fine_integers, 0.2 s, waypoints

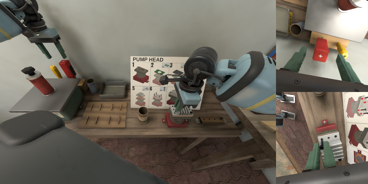R 480 -25 946, 0 0 -100, 92 40 0, 10. L 462 615 1051, 1 0 -100, -43 90 0, 68. Base. Head 24 47. Camera 191 32 1298, 62 28 -73, 41 -91 0
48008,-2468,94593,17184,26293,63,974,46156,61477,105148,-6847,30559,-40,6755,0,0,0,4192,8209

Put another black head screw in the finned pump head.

47975,-2556,94092,17186,26287,72,0,46150,61475,105147,-6847,30561,-40,6755,3,0,0,4185,8203
